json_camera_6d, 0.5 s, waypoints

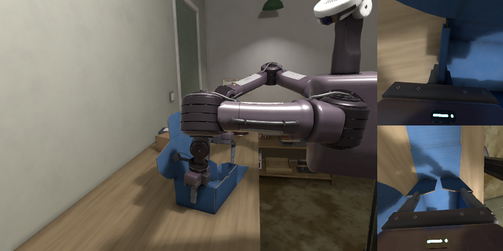R 138 148 1089, 0 99 13, 87 6 -48, 104. L 23 270 908, -8 95 30, 49 -23 84, 9. Base. Camera 519, -5 -97 -23
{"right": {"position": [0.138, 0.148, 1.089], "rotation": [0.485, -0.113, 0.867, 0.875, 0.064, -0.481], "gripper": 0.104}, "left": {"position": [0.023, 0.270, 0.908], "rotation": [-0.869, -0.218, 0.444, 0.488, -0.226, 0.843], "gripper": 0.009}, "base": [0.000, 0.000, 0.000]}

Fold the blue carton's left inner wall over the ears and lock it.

{"right": {"position": [0.141, 0.157, 1.092], "rotation": [0.484, -0.123, 0.867, 0.875, 0.056, -0.481], "gripper": 0.105}, "left": {"position": [0.021, 0.268, 0.906], "rotation": [-0.868, -0.228, 0.442, 0.489, -0.229, 0.842], "gripper": 0.000}, "base": [0.000, 0.000, 0.000]}
